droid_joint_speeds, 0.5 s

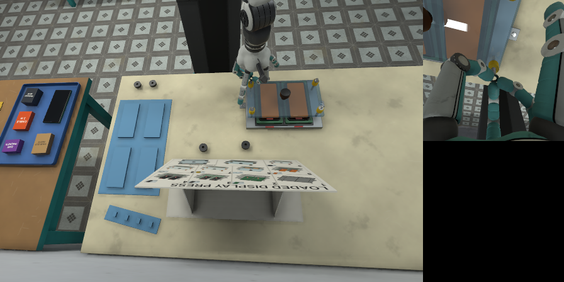R joints -25 28 129 0 23 156, 418 171 89, 0 0 -100, -66 -75 0, 10, tips 0 -13 133, 98 -32 141, 8 10 132, -7 11 132, -98 -32 140. Torso joints 780. Base. Camera 930 109 739, -39 -10 -92, -3 99 -10

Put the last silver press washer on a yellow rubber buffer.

[-0.01, 0.05, -0.01, 0.00, -0.05, 0.01, 0.96, 0.000, 0.000, 0.000, 0.001, -0.002, -0.001, 0.000, 0.000, 0.000, 0.000, 0.000, 0.000, -0.002, 0.000, -0.002, 0.000, 0.000, 0.000, 0.000]
